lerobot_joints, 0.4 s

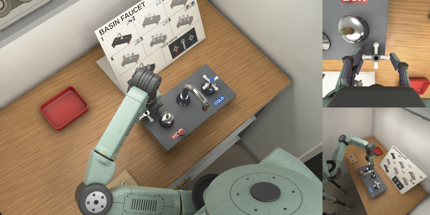R joints -57 106 66 120 63 102 -69, 593 -44 96, 0 0 -100, -1 100 0, 72. Torso joints 579. Base. Camera 222 269 1328, 27 -28 -92, -64 -77 5
{"j1.pos": -57.1, "j2.pos": 106.0, "j3.pos": 65.6, "j4.pos": 119.6, "j5.pos": 63.2, "j6.pos": 102.2, "j7.pos": -69.2, "grip.pos": 60, "t1.pos": 579.3, "forward.pos": 0.0, "left.pos": 0.0, "turn_left.pos": 0.0}

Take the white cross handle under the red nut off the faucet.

{"j1.pos": -57.5, "j2.pos": 105.4, "j3.pos": 66.3, "j4.pos": 120.5, "j5.pos": 64.1, "j6.pos": 101.5, "j7.pos": -69.4, "grip.pos": 52, "t1.pos": 579.4, "forward.pos": 0.0, "left.pos": 0.0, "turn_left.pos": 0.0}
